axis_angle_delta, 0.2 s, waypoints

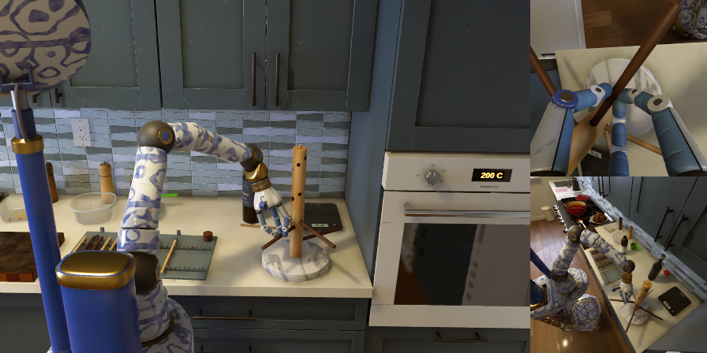R 401 -339 147, -21 -38 -90, 46 77 -44, 6, tips 0 -17 147, 4 5 145, -8 5 144. Base. Camera -969 -372 906, 92 5 -38, 6 -100 1

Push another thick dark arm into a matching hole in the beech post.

position: 1.2 1.2 0.0; rotation: 0.41 -0.28 -0.87 12.7; gripper: 0.0; thumb: 0.0 1.1 -0.5; index: -0.9 -0.8 -0.7; middle: 0.7 -0.5 -0.4
base: 0.0 0.0 0.0
